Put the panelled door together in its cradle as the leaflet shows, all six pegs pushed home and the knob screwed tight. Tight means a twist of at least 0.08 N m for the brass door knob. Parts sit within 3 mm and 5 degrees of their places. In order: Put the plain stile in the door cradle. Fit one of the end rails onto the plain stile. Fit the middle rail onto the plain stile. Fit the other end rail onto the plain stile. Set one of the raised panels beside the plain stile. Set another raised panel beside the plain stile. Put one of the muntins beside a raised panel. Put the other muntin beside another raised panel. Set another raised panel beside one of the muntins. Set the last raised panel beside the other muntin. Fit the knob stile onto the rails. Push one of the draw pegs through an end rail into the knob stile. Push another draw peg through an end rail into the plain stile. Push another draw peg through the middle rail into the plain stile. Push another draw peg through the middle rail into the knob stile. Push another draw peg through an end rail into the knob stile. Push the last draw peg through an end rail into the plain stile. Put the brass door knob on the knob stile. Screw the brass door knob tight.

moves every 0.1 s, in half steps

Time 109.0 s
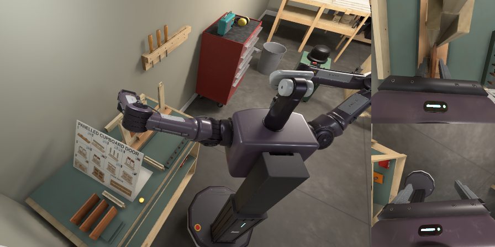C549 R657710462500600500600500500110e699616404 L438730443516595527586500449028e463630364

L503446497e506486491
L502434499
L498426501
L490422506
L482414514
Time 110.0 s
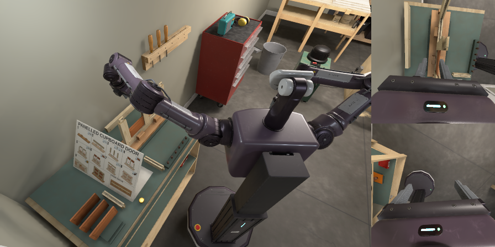C549 R657710462500600500600500500110e699616404 L431684449516595526586499450031e473612371

L523398485
L536404474
L544410466
L549414463
L548420465
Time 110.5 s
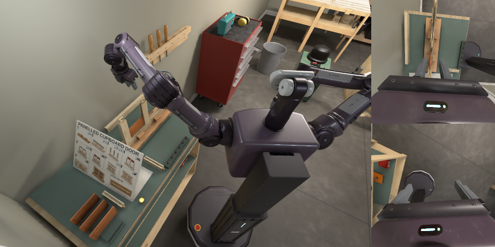C549 R658710462500600500600500500110e699616404 L442658442515595526586500450031e485600366

L546432469e531478483
L533454478e512492493
L516476486e504498501
L506492493e501500504
Le500502506
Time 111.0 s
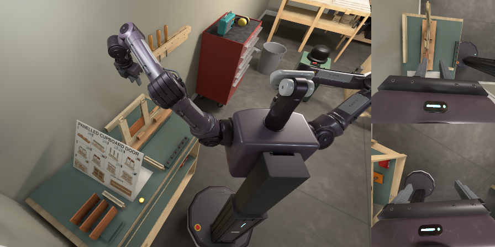C549 R658710462500600500600500500110e699616404 L448650438516595526586500450031e490597363

hold
hold
hold
L499500496500498500500
L490504489500492500500
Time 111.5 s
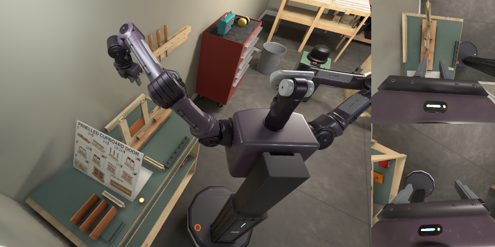C549 R658710462500600500600500500110e699616404 L447650438515595526587499451031e490597363

L480510482498486499500
L468518473494478498500e500500500
L458526464492468498500e501500496
L450532456492460500500e496504491
L442536445490454499500e492508490
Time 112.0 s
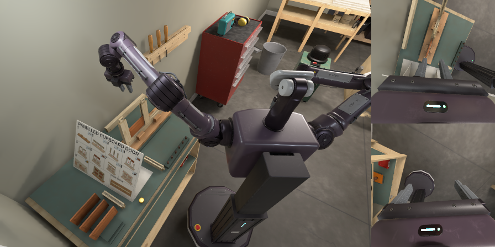C549 R658710462500600500600500500110e699616404 L435657429509597524597496478031e489598361

L436542436490448499500e493508488
L433550424490442499500e492508483
L432556414490436499500e492510483
L432560404489430501500e492512481
L435564394489426501500e491512481
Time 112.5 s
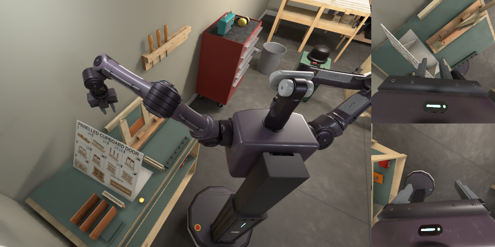C549 R658710462500600500600500500110e699616404 L416673406499599516592495538031e487601356

L439566387489422501500e491512479
L445570378489420503500e491512479
L454572370491420504500e493514478
L463574366493418504500e494516476
L474574365492418506500e494516476
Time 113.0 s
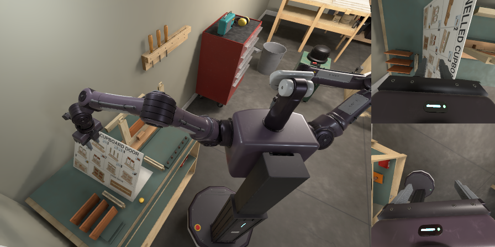C549 R658710462500600500600500500110e699616404 L403693371490599502539502592031e484605350

L484572363494420509500e496514476
L493570364494422509500e495514478
L502566368496424509500e495516480
L510564374495426511500e497516479
L519560381495432511500e497514481
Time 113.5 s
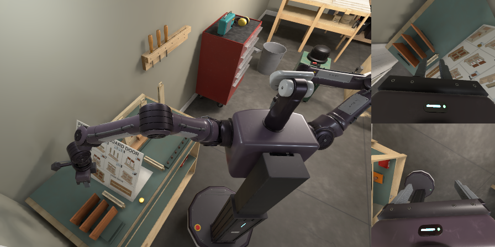C549 R658710462500600500600500500110e699616404 L402713335485598488467507594031e483609343

L525552389495438511500e498512483
L527546398497442512500e498512485
L528540410497448512500e497512487
L529536421497454512500e499510487
L530530432497460510500e499508489
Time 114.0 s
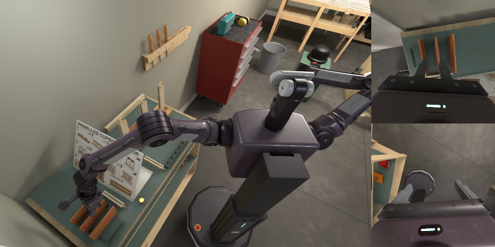C549 R658710462500600500600500500110e698616404 L410725310484596477425503566031e482613339

L527522443498466508500e498508491
L522516454498474506500e500506494
L517512467498482506500e499504496
L512506478499488504500e499502498
hold
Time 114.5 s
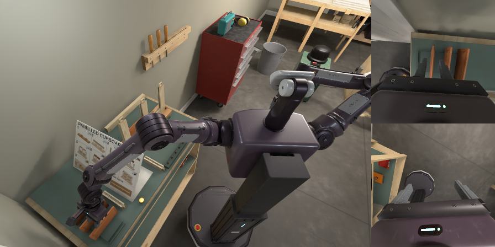C549 R658710462500600500600500500110e698616404 L414729301485595473413500550031e482614337

L503500497
hold
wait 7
L501516496
L501534496
L501546498
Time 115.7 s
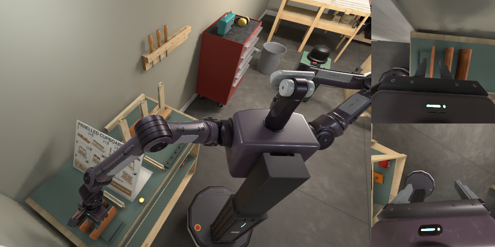C549 R658710462500600500600500500110e698616404 L414733301485595473414500550031e481617336

L501548498
L502544499
L503536497
L502532499
L502528499
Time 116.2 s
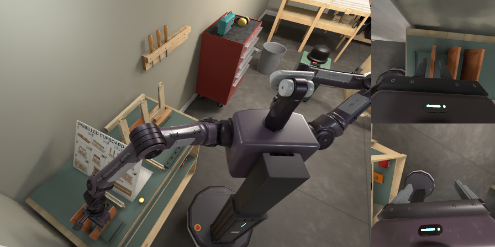C549 R658710462500600500600500500110e698616404 L414745301485595473413500550031e476624335

L502518499
L501510498
hold
L502500499
L503498497500500500469
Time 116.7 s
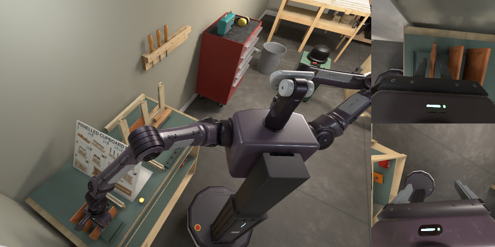C549 R658710462500600500600500500110e698616404 L414748301485595473414500550031e475626335

L503498497
hold
hold
hold
hold
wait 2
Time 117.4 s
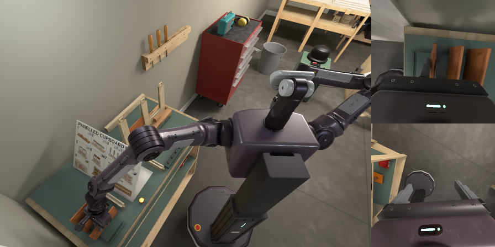C549 R658710462500600500600500500110e698616404 L414748301485595473413500550013e475626335

L502488499
L502476499
L502466499
L502464499
L501472496
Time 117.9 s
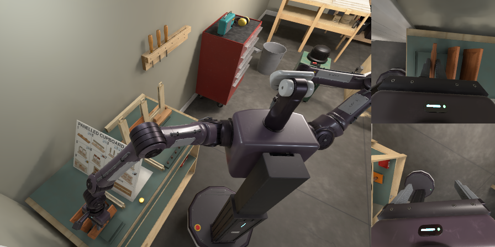C549 R658710462500600500600500500110e698616404 L414741301485595473413500550013e477622335

L502484499
hold
hold
hold
hold
R503498497 L502496499
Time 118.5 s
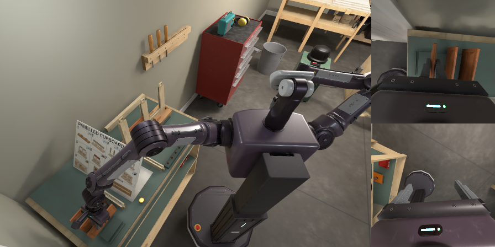C549 R658710462500600500600500500110e698616404 L414740301485595473414500550013e478621336

R502490499e500492500 L501488498e500492500
R502476499e500478500 L501476498e500478500
R502462499e500464500 L503460497e500464500
R503452497e499456498 L503450497e502454501
R503450497e499454498 L502448499e502454501
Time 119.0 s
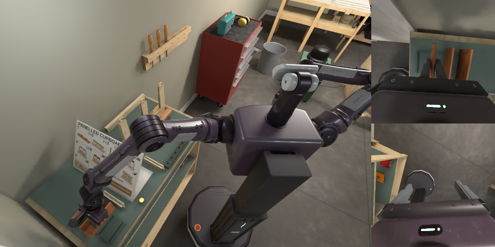C549 R658702462500600500600500500110e698608404 L414732301485595473414500550013e479613336

R503454497e498456499 L502452499e502456501
R501458498e498458501 L502456499e500458500
R502460499e499460502 L502458499e499460502
R502462499e500462500 L502460499e498462501
R502462499e500462500 L503460497e500462500
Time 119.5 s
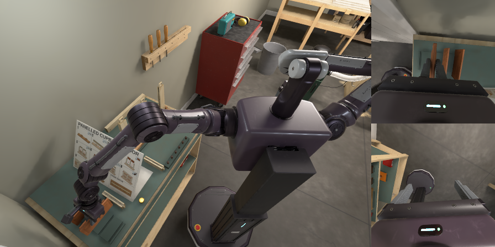C549 R657690462500600500600500500110e698597404 L414720301485595473414500550013e479601336

R503466497e499464502 L503464497e499464498
R503476497e501468504 L502476499e494472498
hold
hold
hold
